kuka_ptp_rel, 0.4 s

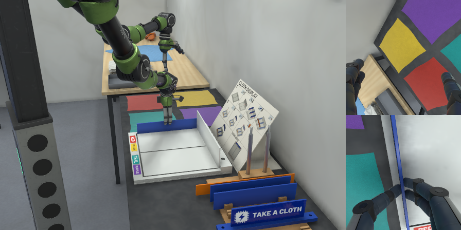R joints -39 30 42 25 -42 136, 515 160 75, -3 -8 -100, -36 -93 9, 0, tips 0 -9 145, 12 6 146, -12 7 146. L joints 19 40 60 0 -111 -1, 714 438 294, 48 15 -87, -82 -27 -50, 126, tips 0 75 145, 12 -74 147, -12 -74 147. Torso joints 837. Base. Camera -207 -1196 795, 44 80 -41, 87 -49 -2

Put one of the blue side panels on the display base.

R: PTP_REL {A1 -0.03, A2 0.78, A3 -1.98, A4 0.55, A5 1.06, A6 -0.70}
L: PTP_REL {A1 0.00, A2 0.19, A3 -0.42, A4 0.00, A5 0.19, A6 0.00}
